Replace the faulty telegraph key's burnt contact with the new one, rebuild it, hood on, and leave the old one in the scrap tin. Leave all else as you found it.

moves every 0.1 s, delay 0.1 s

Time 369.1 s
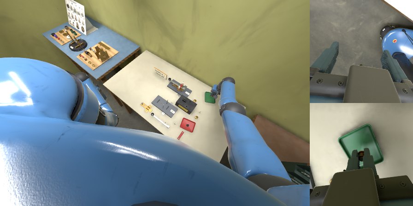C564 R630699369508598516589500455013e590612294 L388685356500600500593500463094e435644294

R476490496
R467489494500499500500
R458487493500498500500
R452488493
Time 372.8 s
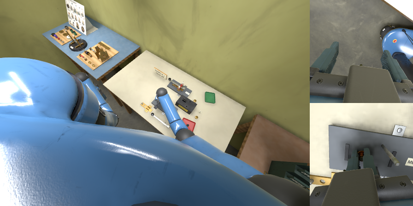C564 R515707353506598517594501465013e540639269 L388685356500600500593500463094e436644294

hold
R500500499500500500511
hold
hold
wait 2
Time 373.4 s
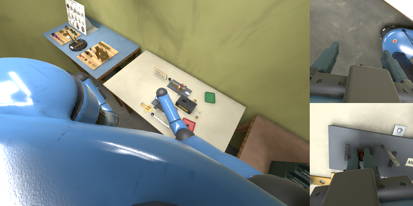C564 R516707353506598517594500465014e540639269 L388685356500600500593500463094e436644294

hold
hold
R500499501
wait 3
R500488500
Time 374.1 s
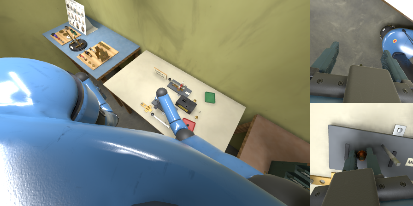C564 R515707353506598516594500465024e540639269 L388685356500600500593500463094e436644294

R500477500
R500471499
R498471498499501500514
R487481494497506501500
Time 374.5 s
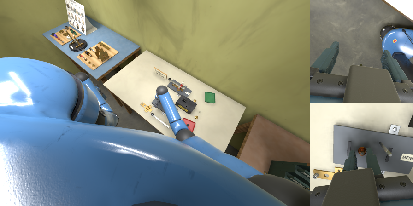C564 R515698353505598517594501465024e540639268 L388685356500600500593500463094e436644294

R474494489495511503500
R462504485495512504500
R455509481495511503500
R455512481495511503500
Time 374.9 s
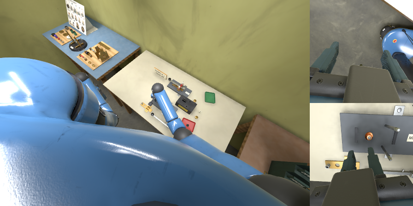C564 R505695349503599510588502453036e536638270 L388685356500600500593500463094e435644294

R458513482495511503500
R471512487495509502500
R485509493496507502500
R494504497498504502500
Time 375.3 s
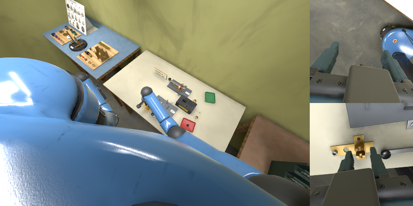C564 R488700341502600502579500439038e529634272 L388685356500600500593500463094e436644294

R499501499
hold
hold
R500506500
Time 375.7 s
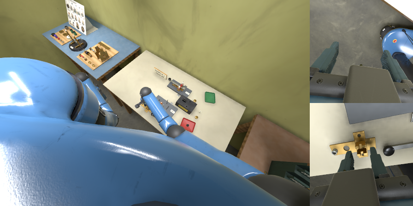C564 R486701340500600500577500436038e528634272 L388685356500600500593500463094e435644294

R500513500
R501515500
R500513501
R500510501
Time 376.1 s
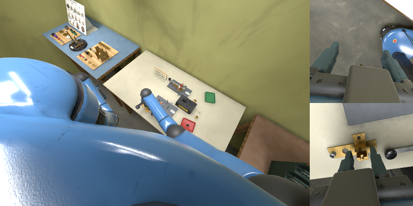C564 R486706340500600500577500437038e528633273 L388685356500600500593500463094e436644294

R500506500
R500503499
hold
hold
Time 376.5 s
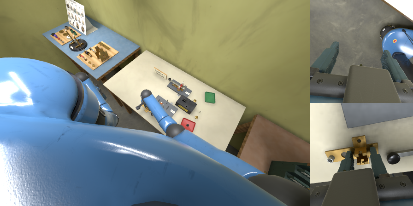C564 R486709341500600500577500437038e527632274 L388685356500600500593500463094e436644294

R500500500500500500462
hold
hold
hold
hold
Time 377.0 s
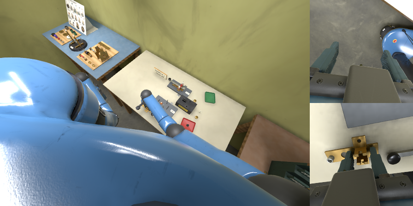C564 R486709341500600500577500437034e527632274 L388685356500600500593500463094e436644294

hold
hold
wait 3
R500496500
R501491500
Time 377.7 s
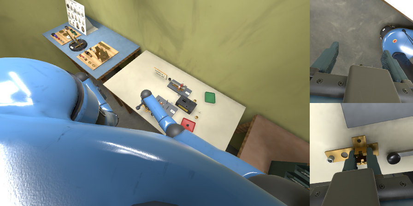C564 R486709341500600500577500437024e527632274 L388685356500600500593500463094e436644294

R503476501
R507463501
R517456502
R528458503
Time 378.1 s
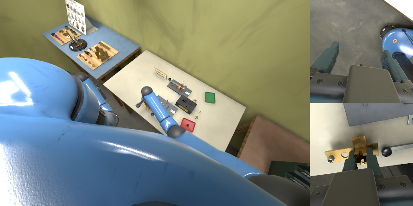C564 R488697341500600500577500437024e529634272 L388685356500600500593500463094e436644294

R538465505
R546474506
R550483507
R550492507
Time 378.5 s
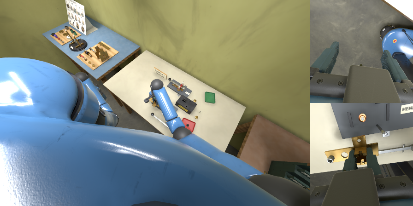C564 R506684343500600500577501437024e536637270 L388685356500600500593500463094e436644294

R542500506
R531505504
R516505503
R504503501
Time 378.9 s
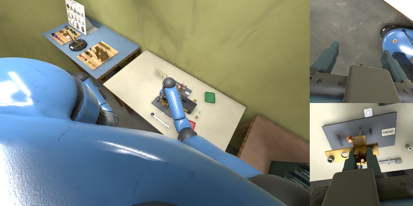C564 R522684345500600500577500437024e543639269 L388685356500600500593500463094e435644294

R500501500
hold
hold
R500504499500501500500
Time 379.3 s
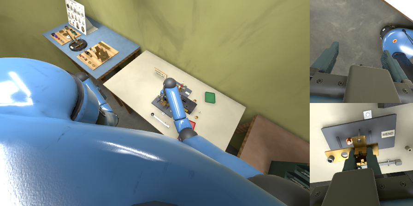C564 R523685346500600500577500437024e544639269 L388685356500600500593500463094e436644294

R500509499
R500511500
R500510500
R500505500
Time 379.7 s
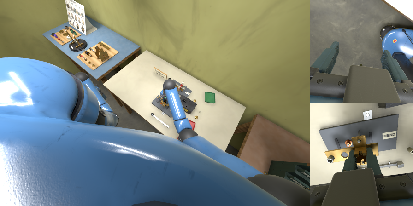C564 R523689346500600500577500436024e544640269 L388685356500600500593500463094e435644294

hold
hold
R500499499
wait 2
R500508500
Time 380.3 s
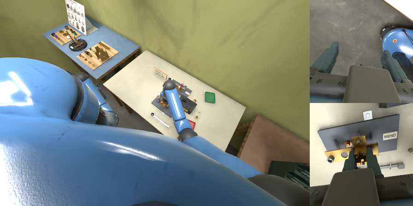C564 R523690346500600500577500436024e544640269 L388685356500600500593500463094e436644294

R500518500
R500522499
R500520499
R500514499
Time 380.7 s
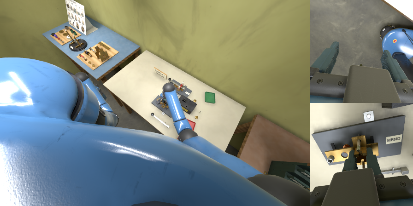C564 R523698346500600500577500436024e544640268 L388685356500600500593500463094e436644294

R500508500
R500503500
hold
hold
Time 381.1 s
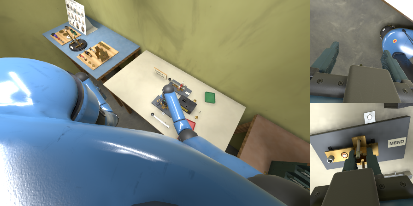C564 R523702346500600500577500436024e544640268 L388685356500600500593500463094e436644294

R500504500
R500509500500500500511
R500506500
hold
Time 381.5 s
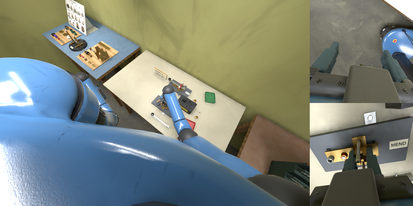C564 R523705346500600500577500436024e544640269 L388685356500600500593500463094e436644294

R500500499
hold
hold
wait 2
R500490500
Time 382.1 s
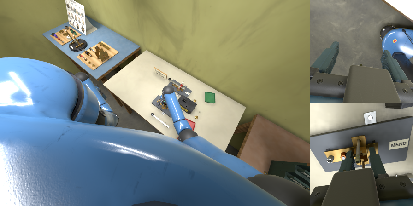C564 R523705346500600500577500436035e544640269 L388685356500600500593500463094e436644294

R500480500
R500475500
R500473499
R500471500
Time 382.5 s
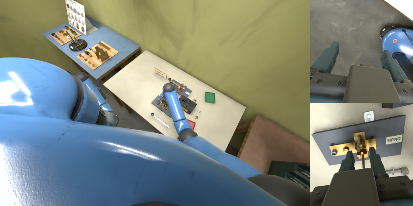C564 R523696346500600500577500436035e544640268 L388685356500600500593500463094e436644294

R500473500500499500491
R500483499500493500500
R499493497499486500500
R498497494499483500500
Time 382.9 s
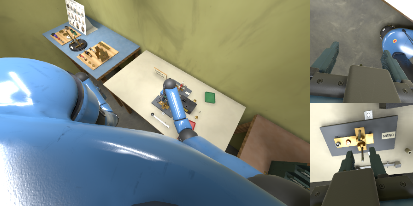C564 R523686345500600500581500442033e544640269 L388685356500600500593500463094e436644294

R498498492500483500500
R498499489500483500500
R497500487500483500500
R496501485500482500500
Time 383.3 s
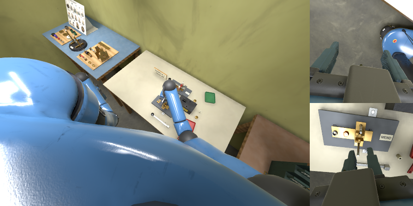C564 R522686341500600500594500466026e544641266 L388685356500600500593500463094e436644294

R496502484500482500500
R495502483500483500500
R495503481500483500500
R495505480500483500500
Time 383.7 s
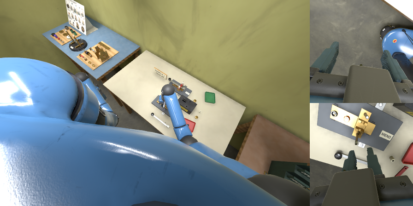C564 R520687334500600500600500493026e545643260 L388685356500600500593500463094e436644294

R495506480500483500500
R495506480500482500500
R495507481499482500500
R495509481499483500500
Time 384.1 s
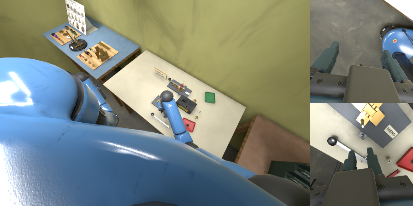C564 R517689325500600500598500520026e546646253 L388685356500600500593500463094e436644294

R495510482500483500500
R495511483500483500500
R496511484500483500500
R496512485500483500500
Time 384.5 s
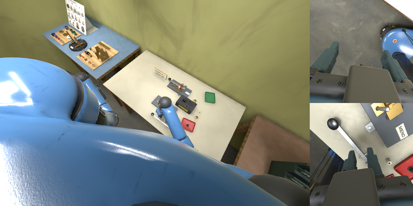C564 R515694317500600500589500545026e547648246 L388685356500600500593500463094e436644294

R497513487500482500500
R498515491500482500500
R498516493500483500500
R498513496500486500500
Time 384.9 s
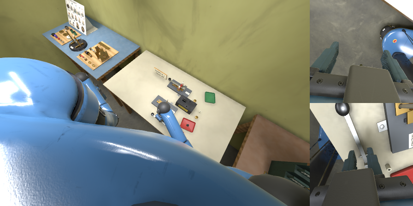C564 R514701312500600500573500568026e549649241 L388685356500600500593500463094e436644294

R499510498500489500500
R500506499500494500500
hold
hold
